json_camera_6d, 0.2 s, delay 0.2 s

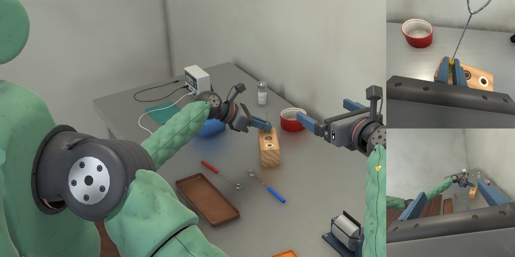R 282 -37 1377, -42 -35 83, 90 -24 35, 110. L 230 -9 2017, 89 30 35, 18 47 -86, 10. Camera 1090, -8 -87 -49
{"right": {"position": [0.282, -0.037, 1.377], "rotation": [-0.075, -0.904, -0.421, 0.904, -0.240, 0.354], "gripper": 0.110}, "left": {"position": [0.230, -0.009, 2.017], "rotation": [0.421, -0.831, -0.364, 0.179, 0.469, -0.865], "gripper": 0.010}}

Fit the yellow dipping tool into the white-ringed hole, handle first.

{"right": {"position": [0.282, -0.037, 1.377], "rotation": [-0.076, -0.903, -0.422, 0.903, -0.242, 0.354], "gripper": 0.110}, "left": {"position": [0.229, -0.011, 2.014], "rotation": [0.421, -0.831, -0.364, 0.180, 0.470, -0.864], "gripper": 0.000}}
